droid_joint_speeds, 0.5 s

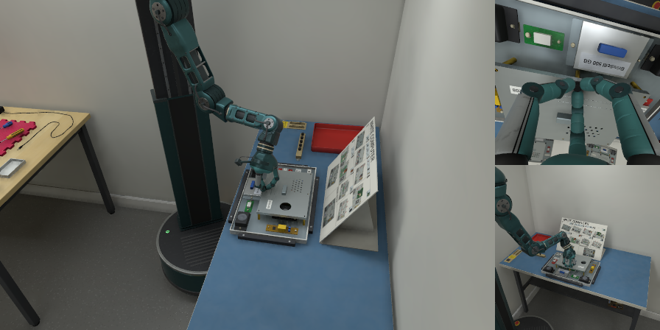R joints -41 17 72 -40 -88 -90, 423 209 70, 0 1 -100, -67 74 0, 9, tips 0 -13 151, 11 7 151, -11 6 151. Torso joints 825. Base. Camera 1478 -144 1043, -76 21 -62, 30 95 -5

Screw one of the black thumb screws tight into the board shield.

[0.13, -0.34, 0.47, 0.47, 0.98, -1.69, 0.88, 0.000, -0.011, 0.001, 0.010, 0.006, 0.002, -0.009, 0.005, 0.002, 0.000, 0.000, 0.000, 0.000]
